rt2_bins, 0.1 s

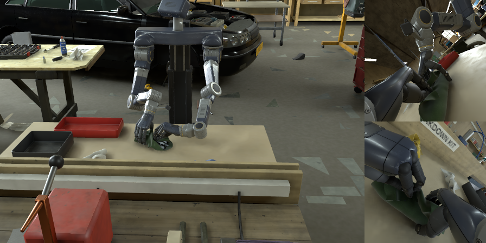R 548 -140 838, 0 0 -100, 92 -40 0, 59, tips 15 10 124, 21 85 126, 4 84 125, -13 82 122, -28 81 109. L 586 -79 871, 0 -72 -69, 21 67 -71, 0, tips 13 -41 125, 24 -46 124, 6 -52 126, -10 -43 56, -22 -42 51. Base. Camera 2239 151 1744, -90 -5 -43, -6 100 -1

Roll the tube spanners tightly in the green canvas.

0 128 128 128 128 128 128 138 128 128 128 128 128 128 128 128 128 128 128 128 128 128 128 128 128 128 128 128 128 255 127 141 133 130 119 130 128 120 131 128 128 130 128 128 129 128 128 128
